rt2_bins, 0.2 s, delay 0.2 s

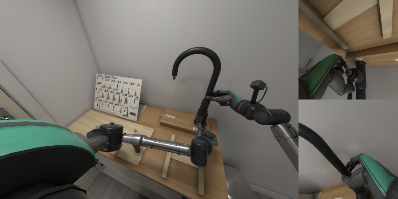R 628 23 1034, 15 90 -40, 99 -16 1, 19, tips 22 31 123, 22 66 125, 5 64 125, -10 43 56, -22 42 51. L 531 12 904, 98 20 0, -10 49 87, 17, tips 17 -25 107, 17 -69 108, 6 -43 74, -10 -41 64, -22 -39 59. Base. Head 32 31. Camera 118 48 1340, 67 46 -59, 53 -84 -5

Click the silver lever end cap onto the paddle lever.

0 128 128 128 128 128 128 244 128 128 128 128 128 128 128 128 128 128 128 128 128 128 128 125 127 128 128 128 128 210 128 128 128 128 128 128 128 128 128 128 129 128 128 128 128 128 128 128 128 128
